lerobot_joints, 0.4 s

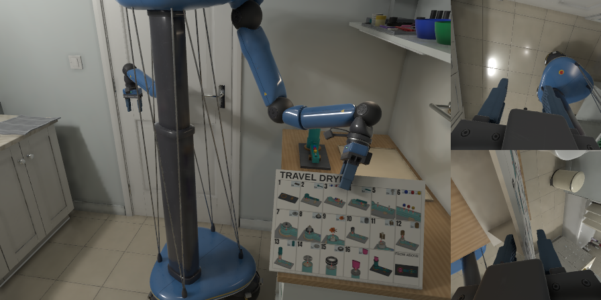R joints 96 24 83 -33 -101 -41, -95 -712 1057, -54 -1 -84, -75 -44 49, 36. L joints 90 0 110 0 -110 -60, 79 564 990, 0 0 -100, 50 -87 0, 56. Torso joints 837. Base. Camera -941 -969 1547, 70 58 -42, 64 -77 0
{"right_j1.pos": 96.3, "right_j2.pos": 24.1, "right_j3.pos": 83.4, "right_j4.pos": -33.0, "right_j5.pos": -100.7, "right_j6.pos": -40.9, "right_grip.pos": 38, "left_j1.pos": 90.2, "left_j2.pos": 0.1, "left_j3.pos": 110.1, "left_j4.pos": 0.3, "left_j5.pos": -110.1, "left_j6.pos": -60.3, "left_grip.pos": 60, "t1.pos": 837.0, "forward.pos": 0.0, "left.pos": 0.0, "turn_left.pos": 0.0}

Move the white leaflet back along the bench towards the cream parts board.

{"right_j1.pos": 96.6, "right_j2.pos": 23.9, "right_j3.pos": 83.2, "right_j4.pos": -32.7, "right_j5.pos": -99.9, "right_j6.pos": -40.9, "right_grip.pos": 38, "left_j1.pos": 90.2, "left_j2.pos": 0.1, "left_j3.pos": 110.2, "left_j4.pos": 0.3, "left_j5.pos": -110.1, "left_j6.pos": -60.3, "left_grip.pos": 60, "t1.pos": 837.0, "forward.pos": -0.2, "left.pos": 0.0, "turn_left.pos": 0.0}
